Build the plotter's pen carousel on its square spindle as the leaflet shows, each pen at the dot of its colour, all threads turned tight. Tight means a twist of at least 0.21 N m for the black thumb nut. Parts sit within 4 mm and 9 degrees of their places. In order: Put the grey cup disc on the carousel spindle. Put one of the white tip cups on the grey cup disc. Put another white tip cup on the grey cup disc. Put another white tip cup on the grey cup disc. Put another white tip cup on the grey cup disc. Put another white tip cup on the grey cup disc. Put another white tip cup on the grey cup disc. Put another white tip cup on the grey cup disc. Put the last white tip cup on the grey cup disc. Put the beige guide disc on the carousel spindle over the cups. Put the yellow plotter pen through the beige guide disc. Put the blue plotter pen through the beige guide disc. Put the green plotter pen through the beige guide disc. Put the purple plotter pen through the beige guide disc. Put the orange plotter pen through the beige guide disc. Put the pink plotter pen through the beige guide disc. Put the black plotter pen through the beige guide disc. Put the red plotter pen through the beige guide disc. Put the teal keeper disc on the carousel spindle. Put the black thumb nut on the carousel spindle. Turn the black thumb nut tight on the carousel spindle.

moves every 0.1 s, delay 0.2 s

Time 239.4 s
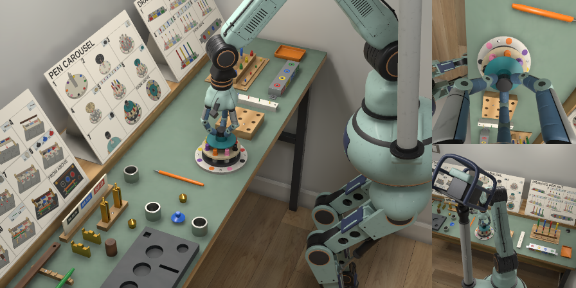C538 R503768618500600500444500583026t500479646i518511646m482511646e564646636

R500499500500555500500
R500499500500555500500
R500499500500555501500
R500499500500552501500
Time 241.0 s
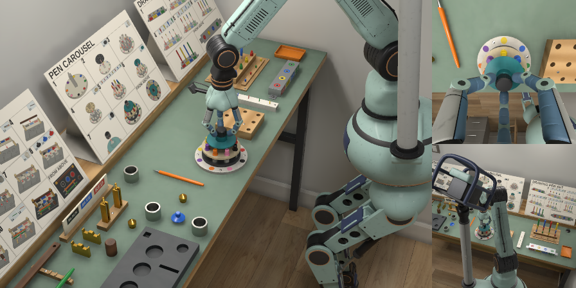C538 R503768618500600500579500561034t500475646i522512646m478513646e565646636

R500500500500447500500t500499500
R500500500500445500500
R500500500500445500500
R500500500500445500500
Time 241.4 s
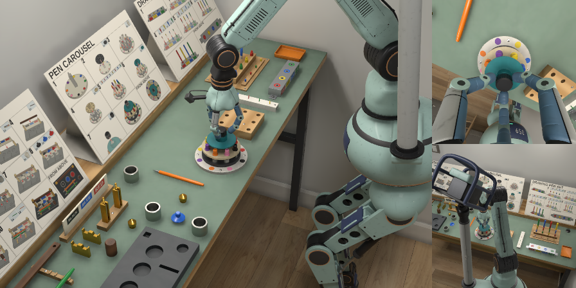C538 R503768618500600500528500596035t500475646i522512646m478513646e565646636

R500500500500445500500
R500500500500446500500
R500500500500445500500
R500500500500445501500
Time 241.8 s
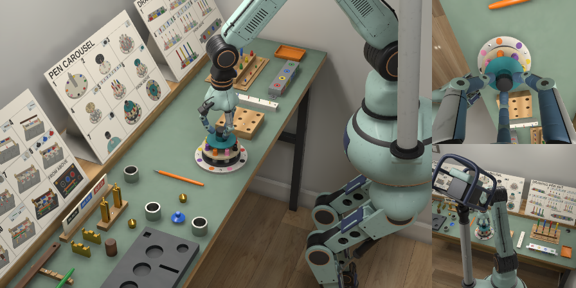C538 R503768618500600500440500580036t500474646i522512646m478513646e565646636

R500500500500445501500
R500500500500445500500
R500500500501445500500
R499500500501445500500
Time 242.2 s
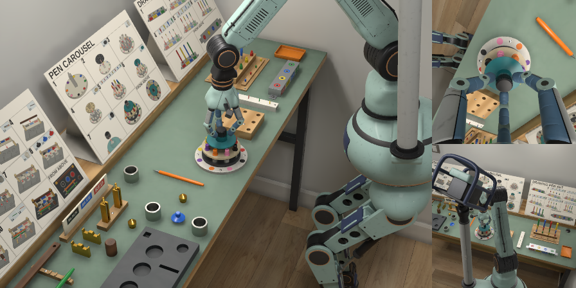C538 R503768618499600499402500520036t500474646i522512646m478513646e565646636

R500500500500445500500
R500500500500445500500
R500500500500445500500
R500500500500445500500
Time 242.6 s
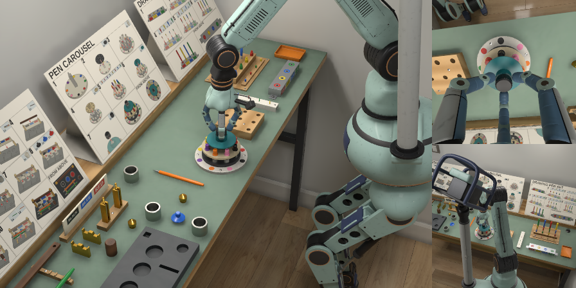C538 R503768618500600500419500441036t500474646i522512646m478513646e565646636

R500500500500445500500
R500500500501445500500
R500500500501445501500
R500500500500446501500
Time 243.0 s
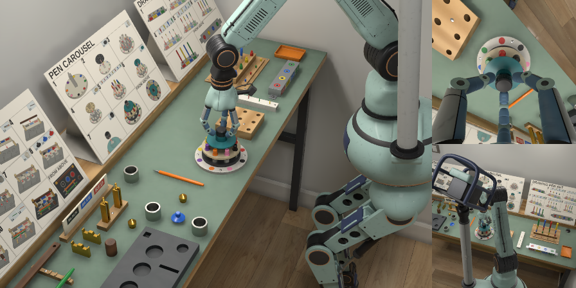C538 R503768618500600499499499400036t500474646i522512646m478513646e564646636

R500500500500445500500
R500500500500445500500
R500500500500445500500
R500500500500448500500
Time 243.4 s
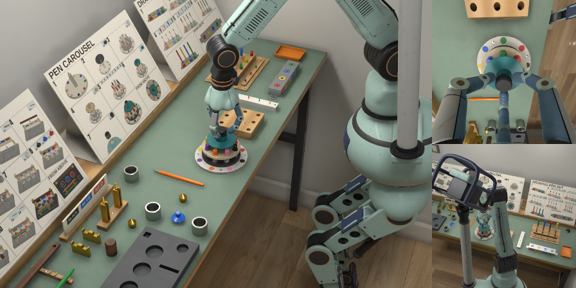C538 R503768618500600499565500424036t500474646i522512646m478513646e565646636

R500500500500460500500
R500500500500475501500
R500500500500488501500
hold
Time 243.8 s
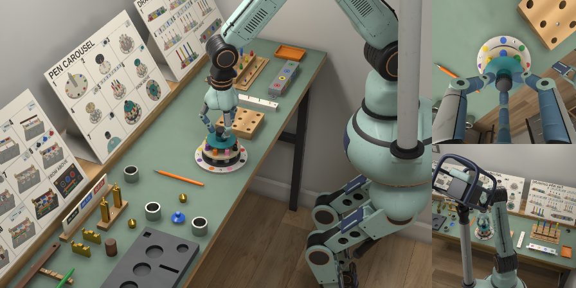C538 R503768618500600499599499488036t500474646i522512646m478513646e564646636

hold
Rt500504500i496498500m504498500
hold
Rt500504500m504498500
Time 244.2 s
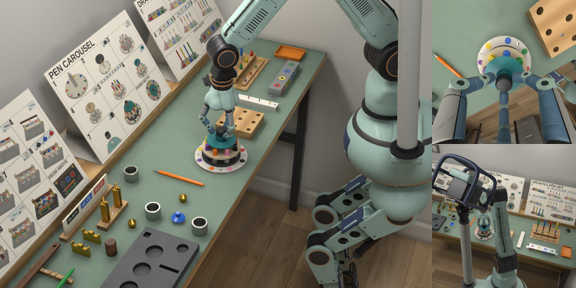C538 R503768618500600499600500498035t500474646i522512646m478513646e565646636

Rt500504500i496498500m504498500
Rt500499500i499500500m500499500
Rt500509496i487493493m513492493
Rt500520490i475486484m525485484
Rt500527485i467481476m533481475
R500499500500501500500m532482476
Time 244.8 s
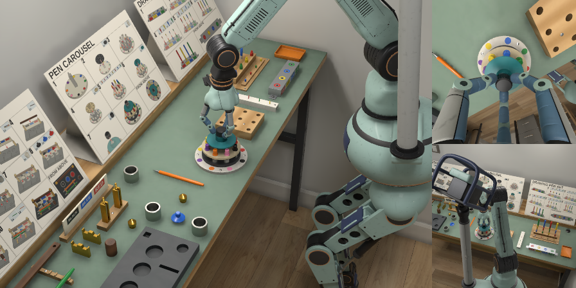C538 R503768618500600499600500498026t500478646i518510646m482510646e565646636

R500499500500508500500i469482477
R500499500500517500500
R500499500500533500500
R500499500500548499500
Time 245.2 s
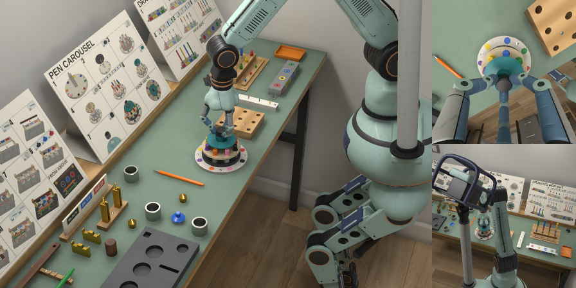C538 R503769618500600499599500490023t500480645i517509645m483510646e565646636

R500499500500553499500
R500499500500554500500
R500499500500555500500
R500499500500555500500
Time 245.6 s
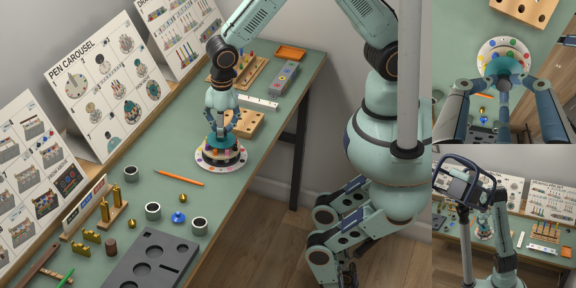C538 R503769618500600500570500428023t500480645i517509645m484510646e564646636

R500499500500554500500
R501499500499555500500
R501499500499555500500
R500499500500554499500
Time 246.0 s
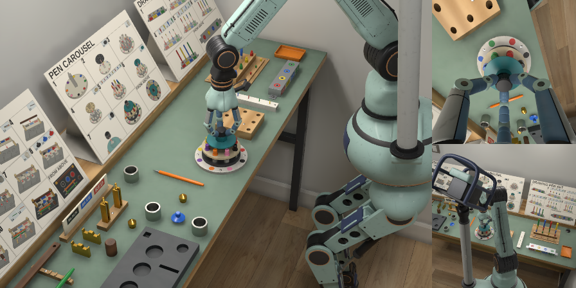C538 R503769618500600500494500400023t500480645i517509645m484510646e565646636

R500499500500554499500
R501499500499553500500
R501499500499541500500
R501499500500527500500
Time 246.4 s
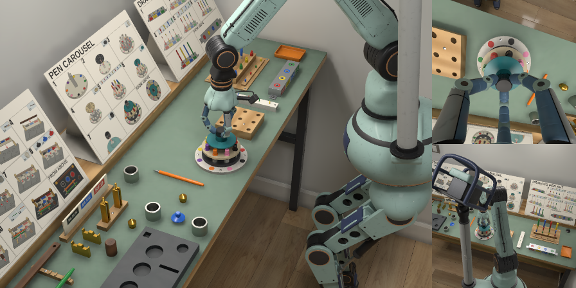C538 R503769618500600500424500435023t500480645i517509645m484510646e564646636

R500499500500519500500
R500499500500516500500
R501498500500515500500
R501499500500515500500
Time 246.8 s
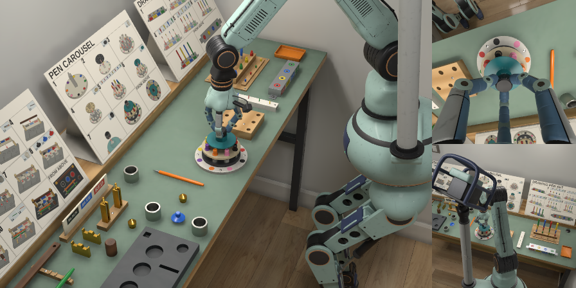C538 R503769618500600500405500468023t500480645i517510645m484510646e564646636

R500499500500516500500
R500498500500516500500
R500499500499516500500
R500499500499516500500
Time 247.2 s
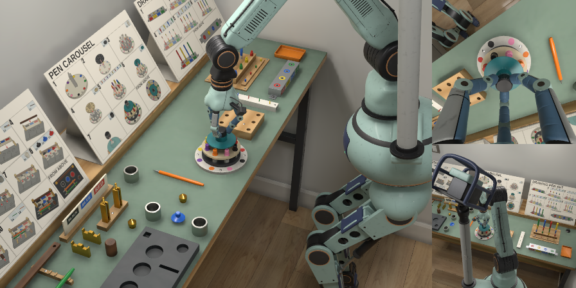C538 R503769618500600500400500491023t500480645i517509645m484510646e564646636

R501498499500515500500
R500499499500515500500i468483477m530480476
R500499499500516500500
R500498500500516500500
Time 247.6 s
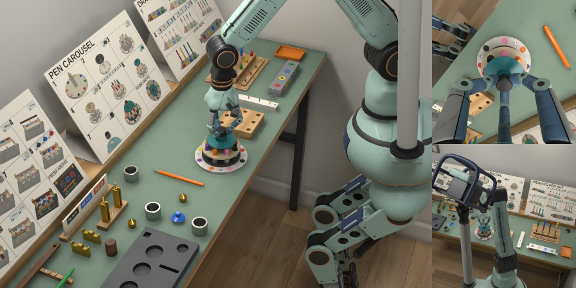C538 R503769618500600500401500515023t500480645i518509645m484511646e564646636

R500499500500516500500
R500499499500516500500
R500498499500516500500
R500498499500516500500i467484477
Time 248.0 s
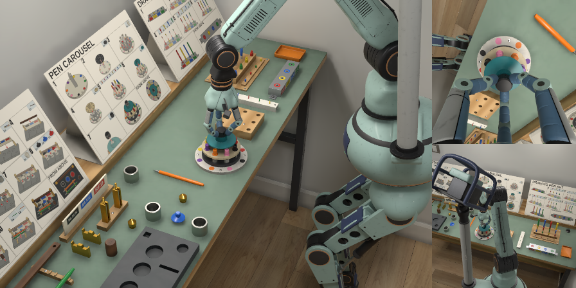C538 R503769618500600500407500538023t500480645i518509645m484510645e564646636

R500499499500516500500
R500499499500516500500
R500498499500516500500i467485476m529478476
R500498499500515500500
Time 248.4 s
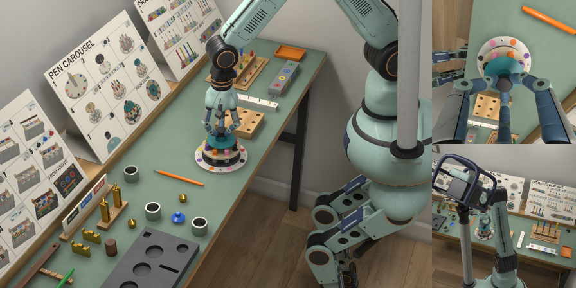C538 R503769618500600500419500559023t500480645i518509646m484511645e564646636

R500499499500512501500
R500499499500508501500
R500498499500506500500
R500498499500506500500i465486476m528477476
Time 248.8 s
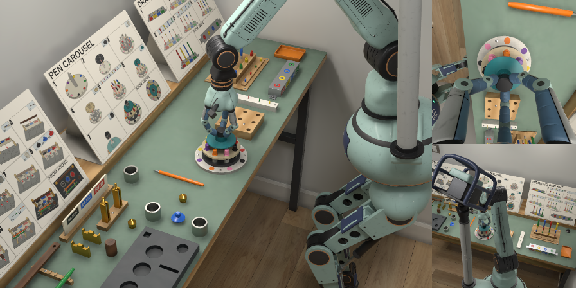C538 R503769618500600500433500574023t500480645i518508646m485511645e564646636

R500499499499506500500
R500498499499505500500
R500498499500505500500
R500499499500506500500
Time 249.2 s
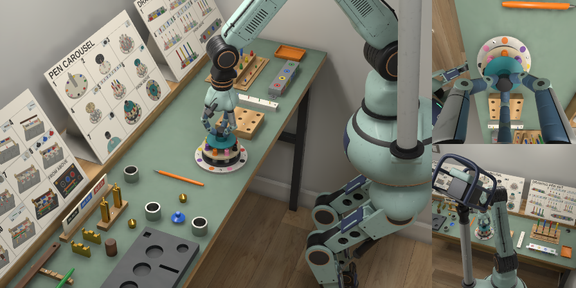C538 R503769618500600500440500580023t500481645i518508646m485511645e564646636

R500498499500506500500
R500498499500506500500i465487476m527476477
R500499499500506500500
R500500500500498500500
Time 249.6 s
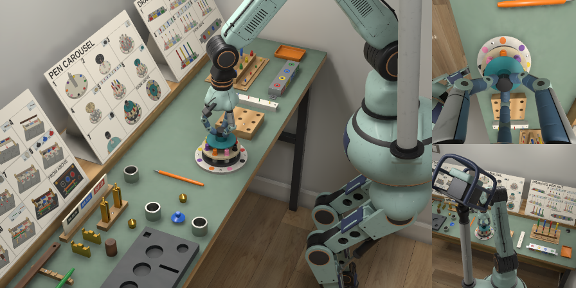C538 R503769618500600500446500584023t500481645i519508646m485511645e564646636

Ri464488475m527475476
hold
hold
hold
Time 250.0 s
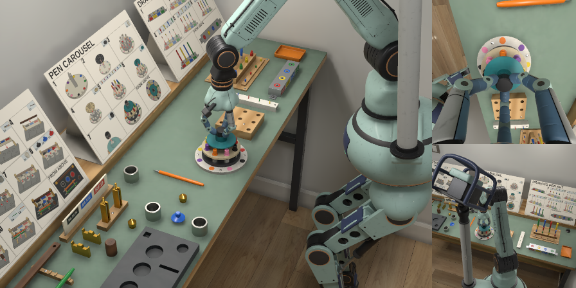C538 R503769618500600500446500584023t500480645i518509646m484511645e564646636

R500500500500506500500
R500500500500509500500
R500500500500507500500
hold
hold
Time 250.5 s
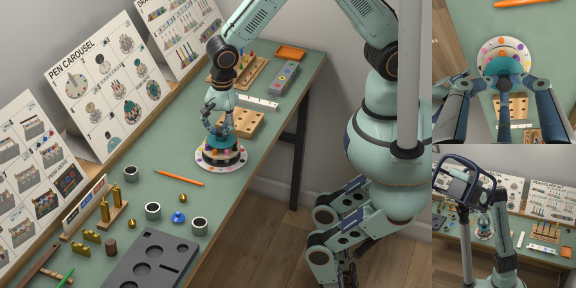C538 R503769618500600500452500588023t500480645i518509646m485511645e564646636

hold
Rt501524486i464489476m526475477
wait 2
Rt500513494i481492490m515488490
Rt500500501i499500500m501500500
Rt500498500i502501500m498501500
R500500500t500496500i502502500m496501500
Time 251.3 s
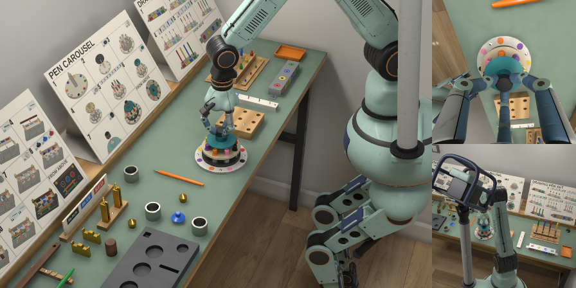C538 R503769618500600500452500588024t500480645i519509646m485511646e564646636

Rt500493500i505505500m492503500
Rt500491500i506506500m491503500
Rt500495500i505504500
Rt500498500i502502500
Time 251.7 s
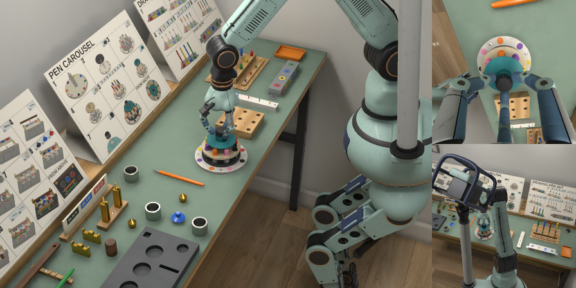C538 R503769618500600500453500588039t500472646i524513646m477514646e564646636

R500495500m499500501
R500486500t500500501
R500474500t500487501i511507501m489506501
R500463500m489506500
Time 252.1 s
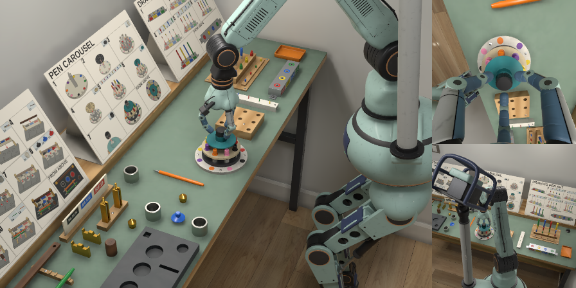C538 R503767618500600500453500588044t500470646i526515646m474516646e565646636

R503456500i509506500
R508453501
R517455503
R530463506i501500500
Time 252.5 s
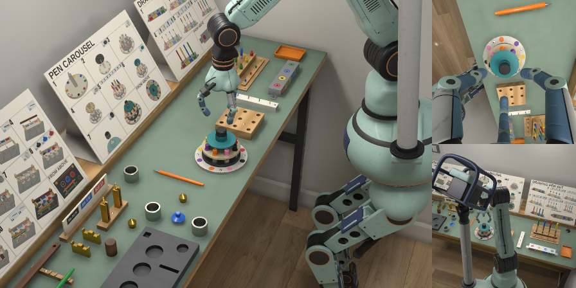C538 R504750618500600500453500588068t500458647i536521647m464521647e573640638

R538476508
R541489508
R536498507
R527501506
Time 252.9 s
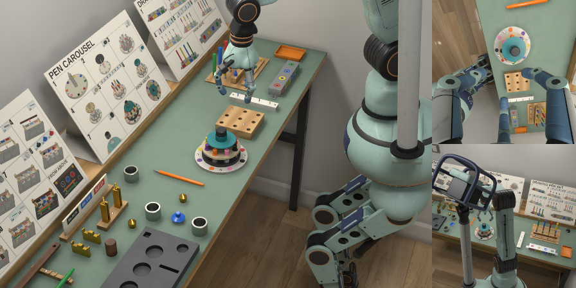C538 R517736621499600499453500588070t500457647i537521647m463521647e589632642

R516501503
R506500501
R501500500
hold
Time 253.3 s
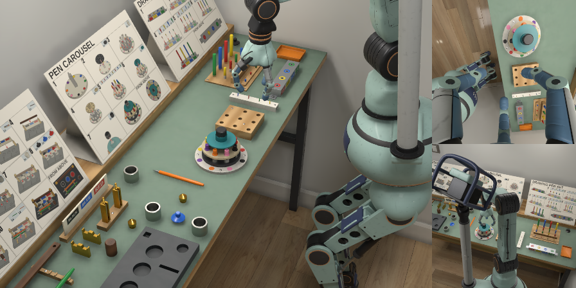C538 R528736623500600500453500588070t500457647i537521647m463521647e600629645

hold
hold
hold
hold
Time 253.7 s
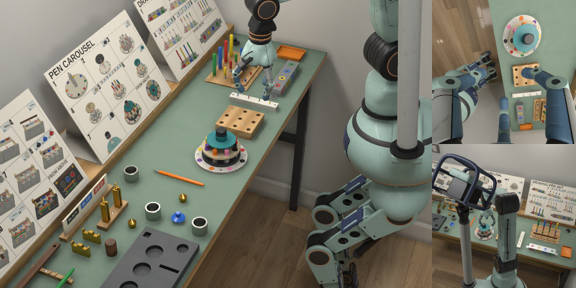C538 R528736623500600500453500588070t500457647i537521647m463521647e600629645

hold
hold
hold
hold
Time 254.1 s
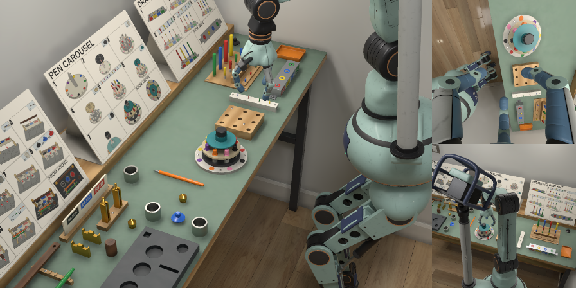C538 R527736623500600500453500588070t500457647i537521647m463521647e600629645

done
